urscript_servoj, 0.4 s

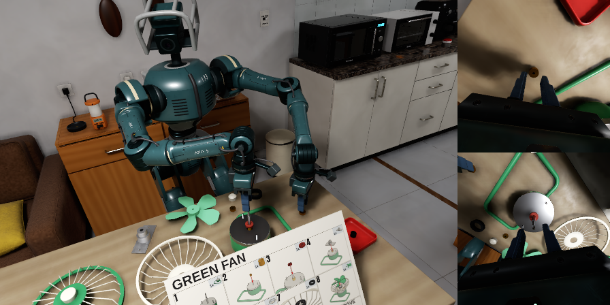R joints 82 17 -72 66 76 -101 3, 569 -103 177, 0 0 -100, 69 -73 0, 36. L joints 89 14 -116 56 -75 69 64, 585 124 45, 0 0 -100, 42 -91 0, 29. Torso joints 415. Base. Camera 1110 -497 759, -72 46 -52, 58 81 -9
servoj([1.4321, 0.3000, -1.2619, 1.1470, 1.3339, -1.7552, 0.0478]) # right
rq_move(173) # right
servoj([1.5607, 0.2417, -2.0188, 0.9698, -1.3119, 1.2028, 1.1192]) # left
rq_move(189) # left
set_torso([0.415])
set_base([0.000, 0.000, 0.0000])

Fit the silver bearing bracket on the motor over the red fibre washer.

servoj([1.3759, 0.5983, -1.2527, 1.5548, 1.3973, -1.7728, 0.1342]) # right
rq_move(166) # right
servoj([1.5618, 0.2427, -2.0186, 0.9711, -1.3117, 1.2032, 1.1195]) # left
set_base([0.000, 0.000, 0.0002])
